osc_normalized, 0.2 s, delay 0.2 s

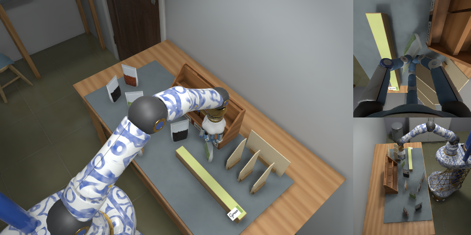R 629 3 147, 0 -1 -100, 83 -56 1, 0, tips 0 -9 146, 6 4 146, -6 4 146. Base. Camera 117 -352 1078, 41 45 -79, 74 -67 0

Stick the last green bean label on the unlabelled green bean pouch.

[-0.003, 0.001, -0.020, 0.000, 0.000, 0.000, 1.00, 0.000, 0.000, 0.000, 0.000, 0.000, 0.000, 0.000, 0.000, 0.000, 0.000, 0.000, 0.000]
